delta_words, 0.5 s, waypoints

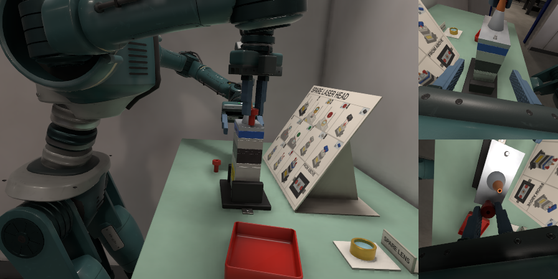R 99 83 672, 1 100 0, 84 0 54, 24. L 99 155 810, 0 35 -94, -100 1 0, 84. Base. Camera 304, 1 22 97, 100 -5 0

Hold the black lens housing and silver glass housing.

R right 1 down 1 away 2 ccw 66 close 9 L right 0 B500500500
